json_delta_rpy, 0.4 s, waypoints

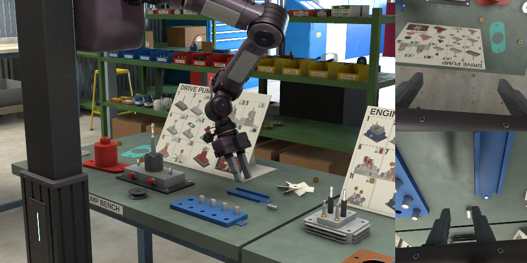R 295 -332 80, -2 -46 -89, 100 -3 -1, 31. L 504 89 550, 0 0 -100, 0 100 0, 110. Base. Camera -908 -1269 574, 71 66 -23, 68 -74 -1

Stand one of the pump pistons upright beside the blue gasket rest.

{"right": {"position": {"x": 10.3, "y": -81.1, "z": -36.3}, "rotation": {"roll": -11.1, "pitch": 0.0, "yaw": -0.1}}, "left": {"position": {"x": 0.1, "y": 0.1, "z": -0.1}, "rotation": {"roll": -0.1, "pitch": 0.1, "yaw": 0.0}}, "base": {"forward": 0.1, "left": 0.1, "turn_left": 0.0}}
